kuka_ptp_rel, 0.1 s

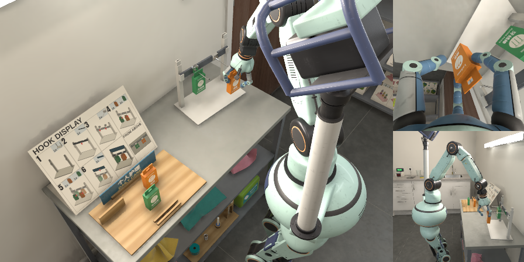R joints 43 28 114 20 24 -39, 375 -329 176, 21 -8 -98, 91 -36 22, 57, tips 0 -35 146, 34 17 146, -34 17 146. Torso joints 315. Base. Camera -49 792 1264, 32 -56 -77, -89 -46 -3

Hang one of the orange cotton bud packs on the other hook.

PTP_REL {A1 0.06, A2 0.81, A3 -1.53, A4 -0.47, A5 0.70, A6 0.47}
GRIP(42.8)
